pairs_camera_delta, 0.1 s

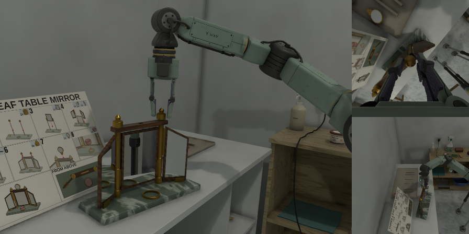R -41 -20 1001, -5 98 20, 100 5 1, 32. Base. Camera 428, 5 -98 -21

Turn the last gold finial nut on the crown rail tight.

position x=+0 y=+0 z=+0 rotation rx=+1.5 ry=-28.3 rz=-6.0 | base forward=+0 left=+0 turn_left=+0.0
